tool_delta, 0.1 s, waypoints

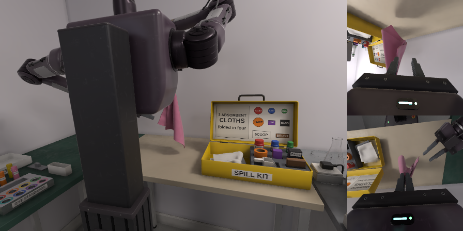R -15 58 988, -3 100 -8, -94 0 35, 3. L -139 224 998, 81 47 36, -41 0 91, 36. Base. Camera 450, -1 22 98, 100 5 0

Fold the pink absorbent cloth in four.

R500500500500500500497 L500500500500500501500 B500501500
